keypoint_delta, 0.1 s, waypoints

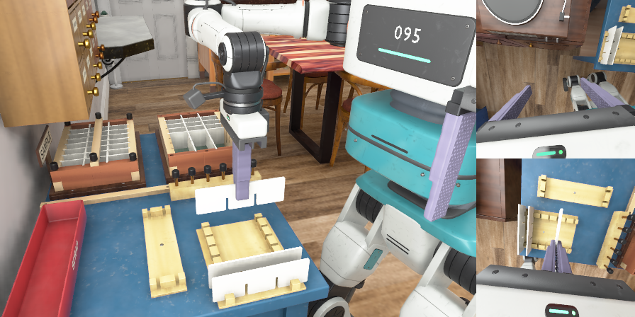R 6 388 601, 0 100 -1, -28 1 96, 3. L 246 234 269, 0 100 0, -49 0 87, 128. Base. Camera 1263, 0 47 88, 100 0 0

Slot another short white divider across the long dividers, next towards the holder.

R470500599499500506501500498 L501500500500501500500500500 B500500500
